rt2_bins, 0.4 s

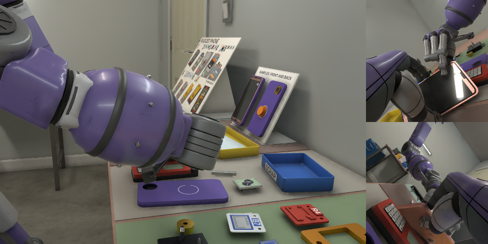R 405 -203 49, 20 69 -70, -29 72 63, 0, tips 15 38 123, 17 56 125, 6 45 63, -10 43 56. L 437 -163 42, 24 -60 -76, -29 71 -65, 72, tips 16 -3 124, 24 -90 125, 6 -90 125, -10 -43 56. Base. Camera 262 -834 268, 28 93 -25, 96 -28 1

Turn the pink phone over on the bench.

0 128 128 128 128 128 128 255 128 128 128 128 128 128 128 128 128 128 128 128 128 128 127 128 128 128 32 128 132 128 128 125 128 128 125 128 128 131 134 128 128 128
